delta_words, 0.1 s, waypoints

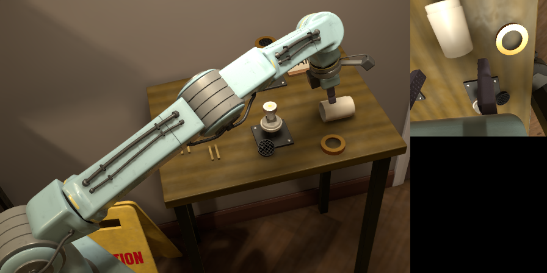R 195 812 881, 18 98 1, 17 -2 -99, 72. Camera 922, -10 71 69, 99 13 0

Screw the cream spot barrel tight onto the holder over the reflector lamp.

R right 30 down 21 away 5 tipaway 2 ccw 2 tipright 10 close 1
